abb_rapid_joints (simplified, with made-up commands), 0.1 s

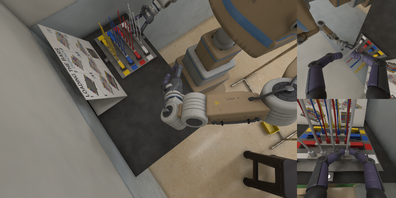R joints -15 12 0 106 -10 -23 101, 453 -283 55, 90 13 -41, 16 -99 2, 7, tips 0 -11 145, 0 13 146. L joints 99 24 -120 59 -34 76 15, 431 114 259, -40 -76 -51, 59 21 -78, 18, tips 0 18 131, 0 -17 131. Torso joints 532. Base. Camera 629 321 860, -11 -22 -97, -91 42 0
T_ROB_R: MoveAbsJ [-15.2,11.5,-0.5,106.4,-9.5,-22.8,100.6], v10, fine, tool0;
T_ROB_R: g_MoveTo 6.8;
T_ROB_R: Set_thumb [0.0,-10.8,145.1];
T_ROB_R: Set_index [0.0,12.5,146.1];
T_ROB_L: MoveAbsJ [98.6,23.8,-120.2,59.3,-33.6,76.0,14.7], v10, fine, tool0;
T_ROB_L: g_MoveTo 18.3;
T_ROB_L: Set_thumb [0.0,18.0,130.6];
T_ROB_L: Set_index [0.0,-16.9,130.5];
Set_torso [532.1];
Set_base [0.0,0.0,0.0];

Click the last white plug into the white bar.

T_ROB_R: MoveAbsJ [-15.1,11.5,-0.5,106.0,-9.5,-22.6,100.5], v20, fine, tool0;
T_ROB_R: g_MoveTo 0.0;
T_ROB_R: Set_thumb [0.0,14.2,131.2];
T_ROB_R: Set_index [0.0,-23.5,123.9];
T_ROB_L: Set_thumb [0.0,18.8,130.6];
T_ROB_L: Set_index [0.0,-17.5,130.6];
Set_base [0.0,-0.1,0.0];
